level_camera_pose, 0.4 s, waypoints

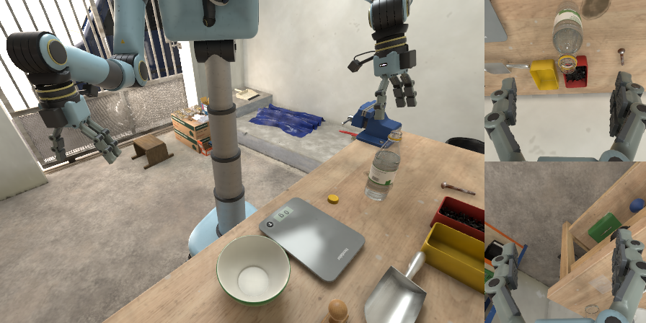R -369 299 474, 0 100 0, 100 0 -5, 104. L 371 259 578, 19 94 -28, 82 0 58, 104. Camera 520, -2 56 83, 100 4 0
R408575369500600500600500495104 L593565394519594472582500558104

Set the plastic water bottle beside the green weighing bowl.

L593566395521594472580500560104
